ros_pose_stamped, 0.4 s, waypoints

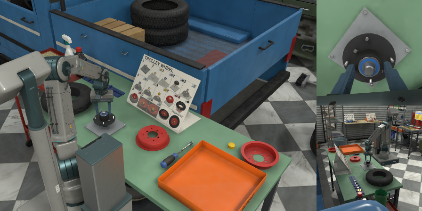R 285 -366 979, 0 0 -100, 71 71 0, 52. Base. Camera -786 462 1939, 53 -63 -57, -76 -65 1
pose: {position: {x: 0.2850, y: -0.3657, z: 0.9789}, orientation: {x: -0.384, y: -0.923, z: 0.001, w: 0.000}}
gripper: {position: 0.0517}
base: {forward: 0.0000, left: 0.0000, turn_left: 0.000}

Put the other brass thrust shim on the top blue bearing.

pose: {position: {x: 0.2846, y: -0.3658, z: 1.0267}, orientation: {x: -0.384, y: -0.923, z: 0.001, w: 0.000}}
